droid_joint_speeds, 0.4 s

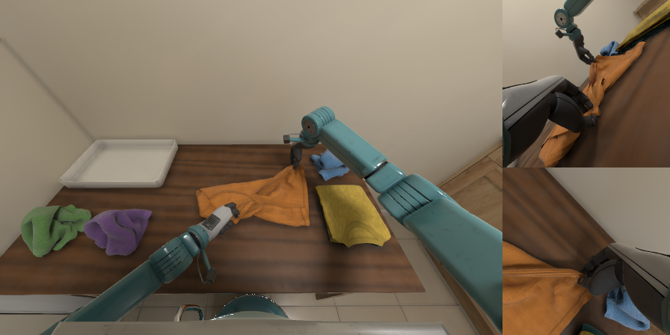R joints 64 21 -51 70 43 -87 34, 583 -173 864, -37 0 -93, 93 0 -37, 0, tips 17 44 122, 22 57 125, 4 53 124. L joints 2 33 -43 126 -10 -37 32, 387 63 821, 39 -25 -88, -74 48 -47, 15, tips 16 -33 123, 21 -62 125, 4 -63 125. Torso joints 301. Base. Head 0 49. Camera 149 0 1353, 66 0 -75, 0 -100 0

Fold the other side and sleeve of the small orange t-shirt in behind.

[0.00, 0.00, 0.00, 0.00, 0.00, 0.00, 0.00, 1.00, 0.000, 0.000, 0.000, 0.000, 0.000, 0.000, 0.000, 0.000, 0.000, 0.11, -0.01, -0.06, 0.02, 0.12, -0.21, -0.05, 1.00, 0.008, -0.068, -0.033, -0.002, 0.045, -0.020, 0.000, 0.029, -0.010, 0.000, 0.000, 0.000, 0.000, 0.00, 0.00]
